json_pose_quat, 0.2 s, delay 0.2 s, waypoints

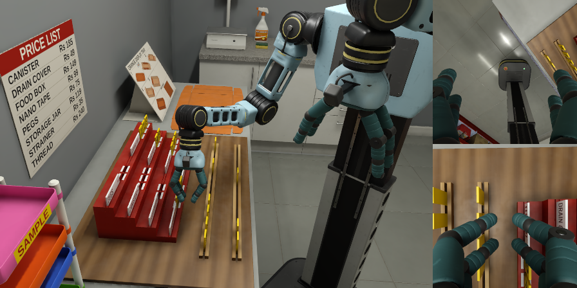R 506 -259 143, 29 26 -92, 64 -76 -1, 17, tips 19 -17 131, 19 16 131, -19 16 131, -19 -16 131. L 539 134 491, 0 0 -100, 0 -100 0, 112, tips 19 66 131, 19 -66 131, -19 -66 131, -19 66 131. Base. Camera 1027 304 774, -64 -57 -51, -68 73 4
{"right": {"position": [0.506, -0.259, 0.143], "rotation": [0.071, -0.921, -0.335, -0.185], "gripper": 0.017, "thumb": [0.019, -0.017, 0.131], "index": [0.019, 0.016, 0.131], "middle": [-0.019, 0.016, 0.131], "ring": [-0.019, -0.016, 0.131]}, "left": {"position": [0.539, 0.134, 0.491], "rotation": [0.001, -1.000, 0.000, 0.001], "gripper": 0.112, "thumb": [0.019, 0.066, 0.131], "index": [0.019, -0.066, 0.131], "middle": [-0.019, -0.066, 0.131], "ring": [-0.019, 0.066, 0.131]}, "base": [0.000, 0.000, 0.000]}

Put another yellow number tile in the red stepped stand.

{"right": {"position": [0.524, -0.195, 0.127], "rotation": [0.070, -0.919, -0.340, -0.187], "middle": [-0.019, 0.017, 0.131]}, "left": {"rotation": [0.000, -1.000, 0.000, 0.000]}}
